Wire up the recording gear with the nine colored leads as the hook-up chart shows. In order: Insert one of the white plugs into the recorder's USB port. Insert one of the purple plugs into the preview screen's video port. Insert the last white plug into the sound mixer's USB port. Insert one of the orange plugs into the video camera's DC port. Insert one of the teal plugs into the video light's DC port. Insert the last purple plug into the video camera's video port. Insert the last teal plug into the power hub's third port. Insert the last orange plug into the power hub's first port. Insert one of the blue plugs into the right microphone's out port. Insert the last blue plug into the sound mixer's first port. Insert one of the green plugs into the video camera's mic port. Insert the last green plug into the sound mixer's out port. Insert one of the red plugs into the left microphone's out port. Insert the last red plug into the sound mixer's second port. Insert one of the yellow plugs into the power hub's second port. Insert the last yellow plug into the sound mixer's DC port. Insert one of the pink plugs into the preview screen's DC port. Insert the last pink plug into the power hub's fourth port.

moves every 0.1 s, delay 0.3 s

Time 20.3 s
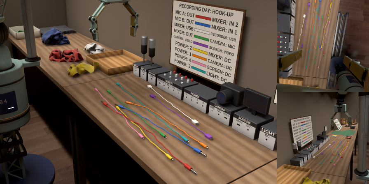C523 R482579587500600500416500445176e382437613

hold
R496500497
R491500492
R480500484499500499500
R470500475
R461499469498500499500
R458499465498500499500
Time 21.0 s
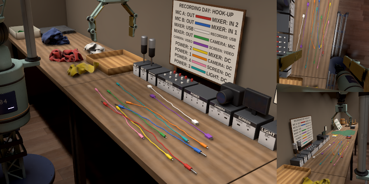C523 R479579585500600500416500445176e381437613

R457499465
R457499464497500500500
R458501464
R457500465497500500500
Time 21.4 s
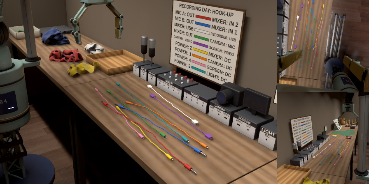C523 R463579572503600498417502445176e369433611

R457500464497501500500
R457499465496501501500
R458500465496500501500
R459500466496500501500
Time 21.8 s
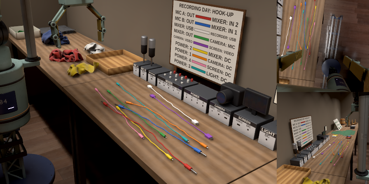C523 R446579558505600497417503445176e357430609

R462499469
R468500474497500501500
R478500481
R485500488
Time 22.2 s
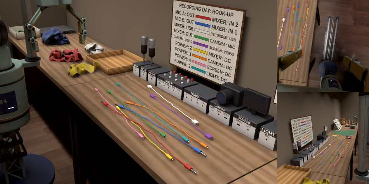C523 R428579544507600494417502445176e347428608

R493500494498501502500
hold
hold
hold
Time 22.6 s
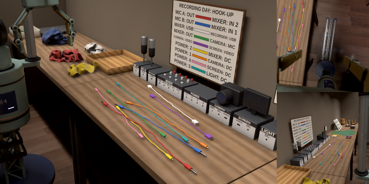C523 R420579537507599493417502445176e342427608

hold
hold
B502500504
B504500511
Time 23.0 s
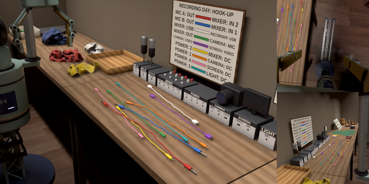C523 R419579536506599491416500445176e342427608

B507500520
B510500528
B514500536
B517499543
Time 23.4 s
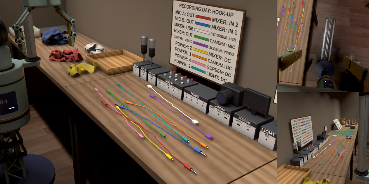C523 R422579538506599491417500444176e343427607

B520498550
B523498556
B526497562
B529495568
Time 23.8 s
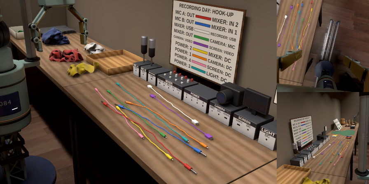C523 R435579545507599492424500435176e349427606

B531493573
B533490577
B534488581
B535486584
